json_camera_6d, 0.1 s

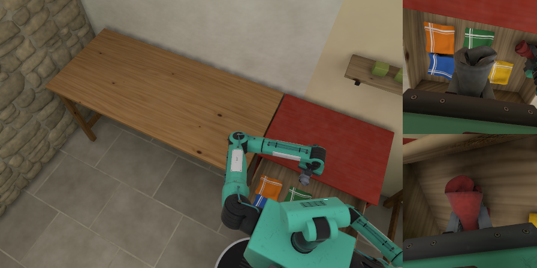R 807 454 1693, 22 16 96, -41 91 -6, 23. L 542 211 1529, 4 52 85, 88 39 -28, 24. Base. Camera 2385, -4 -52 -85
{"right": {"position": [0.807, 0.454, 1.693], "rotation": [0.886, 0.378, -0.268, -0.406, 0.912, -0.056], "gripper": 0.023}, "left": {"position": [0.542, 0.211, 1.529], "rotation": [0.474, -0.762, 0.441, 0.880, 0.386, -0.277], "gripper": 0.024}, "base": [0.000, 0.000, 0.000]}

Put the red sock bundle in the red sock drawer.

{"right": {"position": [0.807, 0.458, 1.702], "rotation": [0.885, 0.380, -0.268, -0.407, 0.912, -0.053], "gripper": 0.019}, "left": {"position": [0.542, 0.211, 1.529], "rotation": [0.473, -0.762, 0.442, 0.880, 0.386, -0.276], "gripper": 0.022}, "base": [0.000, 0.000, 0.000]}
